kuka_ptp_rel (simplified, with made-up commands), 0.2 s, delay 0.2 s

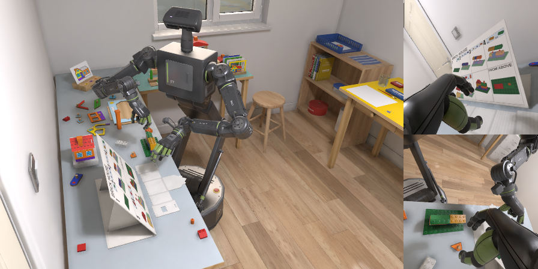R joints 51 38 -51 128 79 -95 -26, 326 -101 172, 12 -23 -97, -19 95 -25, 54, tips 15 12 124, 24 81 125, 6 81 125, -10 40 66, -22 40 59. L joints 59 43 -102 127 -22 -81 109, 456 97 113, 55 -16 -82, -83 -5 -55, 54, tips 15 -12 124, 23 -81 126, 7 -81 125, -10 -40 66, -21 -39 59. Torso joints 396. Base. Camera 1477 853 1109, -74 -38 -56, -48 88 3

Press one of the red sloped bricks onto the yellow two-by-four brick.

R: GRIP(53.8)
L: GRIP(54.0)
SET_base({forward -1.6, left -0.9, turn_left -6.48})
